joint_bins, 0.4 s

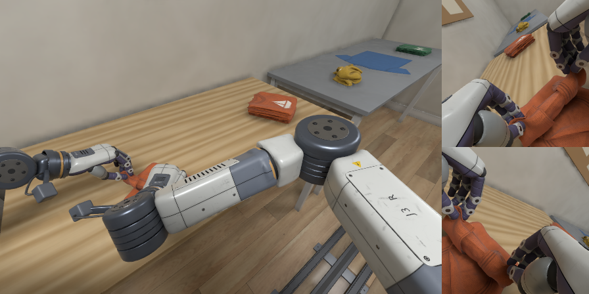R joints 89 -10 -97 110 -146 106 -67, 418 176 102, 34 8 -94, 94 5 34, 0, tips 16 48 121, 21 60 126, 3 55 125, -12 51 121, -28 53 109. L joints 70 96 -80 126 102 -25 -15, 456 306 103, 24 -25 -94, -77 54 -34, 0, tips 17 -44 123, 21 -59 126, 4 -56 126, -13 -51 122, -28 -53 109. Torso joints 572. Base. Camera 134 8 512, 75 7 -66, 10 -100 0

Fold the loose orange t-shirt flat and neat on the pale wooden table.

111 123 119 127 112 134 132 0 128 128 128 128 128 128 128 128 128 128 128 128 128 128 128 122 133 110 130 132 146 110 0 128 128 128 128 128 128 128 128 128 128 128 128 128 128 128 128 128 128 128
